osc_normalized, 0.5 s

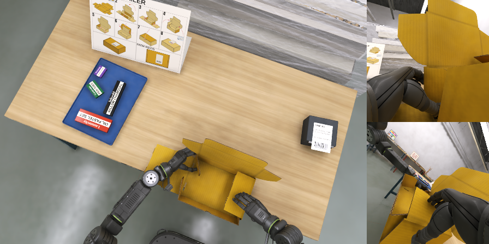R 430 -92 898, 16 38 -91, 35 84 41, 77, tips 12 -5 104, 17 85 105, 3 85 105, -10 83 102, -23 81 89. L 542 132 825, 34 -78 -53, -86 -2 -51, 60, tips 21 -7 105, 18 -78 106, 3 -81 105, -11 -81 102, -23 -82 89. Base. Camera 311 113 2165, 26 9 -96, 36 -93 1

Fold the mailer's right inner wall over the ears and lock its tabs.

[-0.039, 0.004, 0.007, 0.007, 0.004, -0.072, -0.84, 0.000, 0.000, 0.000, 0.004, -0.016, 0.007, -0.005, -0.006, 0.003, 0.000, 0.000, 0.000, 0.000, 0.000, 0.000, -0.002, -0.001, 0.002, 0.000, 0.000, 0.000, -0.74, -0.020, -0.083, 0.025, 0.000, 0.000, 0.000, 0.000, 0.000, 0.000, 0.000, 0.000, 0.000, 0.000, 0.000, 0.000, 0.000, 0.000, 0.000]
